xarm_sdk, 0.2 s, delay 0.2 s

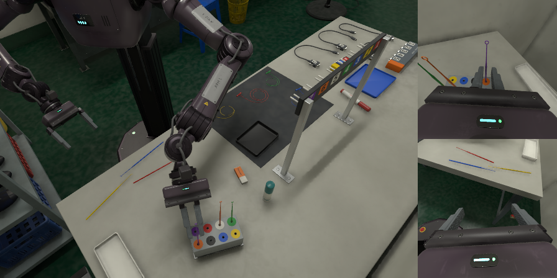R 398 -54 53, 38 70 -61, 92 -34 19, 110. L 701 423 129, 81 32 -50, 37 -93 0, 17. Camera 900 518 772, -60 -13 -79, -15 99 -5
right.set_servo_cartesian([398.0, -54.5, 53.2, 162.9, -50.4, 83.4])
right.set_gripper_position(850)
left.set_servo_cartesian([701.5, 423.3, 128.7, -179.6, -60.2, 21.2])
left.set_gripper_position(134)

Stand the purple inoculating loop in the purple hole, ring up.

right.set_servo_cartesian([397.7, -54.5, 53.4, 162.8, -50.5, 83.5])
left.set_servo_cartesian([711.7, 427.7, 122.4, -179.5, -60.3, 20.9])
left.set_gripper_position(3)
